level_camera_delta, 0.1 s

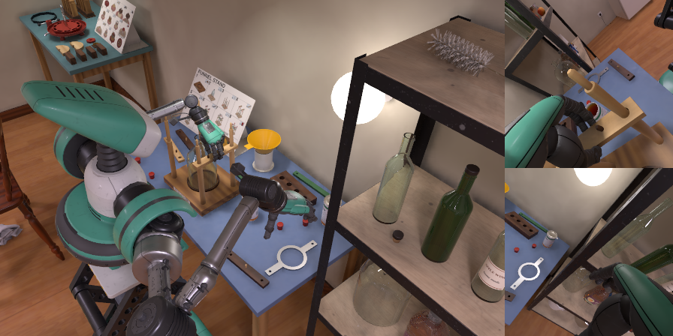R 89 823 726, 0 100 0, 79 0 61, 96, tips 15 -12 123, 21 106 124, 4 106 125, -13 107 122, -28 104 102. L -145 1070 1294, 8 100 4, -67 2 74, 27, tips 15 -26 124, 25 -68 125, 6 -69 124, -10 -43 56, -22 -42 51. Base. Camera 2045, 0 66 75, 100 -1 0

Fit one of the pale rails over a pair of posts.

R500500500t500500500i500500500r500500500 L500504501500500500485t502485496i499508498m500506498r500501500l500500500 B500500500
